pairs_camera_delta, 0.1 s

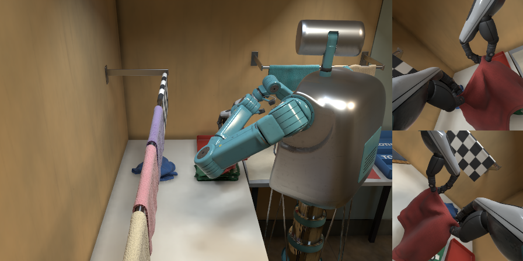R 195 -42 1625, -18 88 44, -98 -17 -7, 3, tips 17 41 123, 21 60 125, 4 58 124. L 130 5 1530, -11 82 57, 59 51 -62, 0, tips 15 -41 123, 20 -55 125, 4 -56 124. Base. Camera 986, 0 -89 -45

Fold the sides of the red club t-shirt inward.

R: position x=+0 y=+0 z=+0 rotation rx=+0.1 ry=+0.1 rz=-0.1 grip=-3 thumb thumb_x=+0 thumb_y=+12 thumb_z=-5 index index_x=+0 index_y=-11 index_z=-4 middle middle_x=+0 middle_y=-3 middle_z=-1 | L: position x=+0 y=+0 z=+0 rotation rx=+0.1 ry=+0.0 rz=+0.0 thumb thumb_x=+2 thumb_y=-15 thumb_z=-6 index index_x=+0 index_y=+12 index_z=-5 middle middle_x=+0 middle_y=+4 middle_z=-2 | base forward=+0 left=+0 turn_left=-1.0
